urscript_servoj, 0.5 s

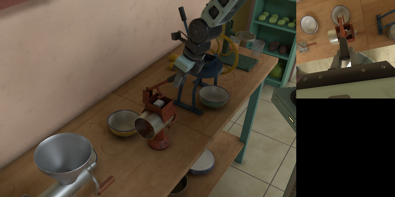R joints 1 21 -32 134 30 11 -12, 578 -337 332, 23 -23 -95, -71 -70 0, 22. Torso joints 903. Camera 846 587 956, -14 -80 -59, -99 16 2
servoj([0.0140, 0.3648, -0.5509, 2.3335, 0.5305, 0.2001, -0.2176])
rq_move(204)
set_torso([0.903])

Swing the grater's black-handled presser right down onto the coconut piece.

servoj([0.1695, 0.4050, -0.3560, 2.3952, 0.6053, 0.0869, -0.2903])
rq_move(214)
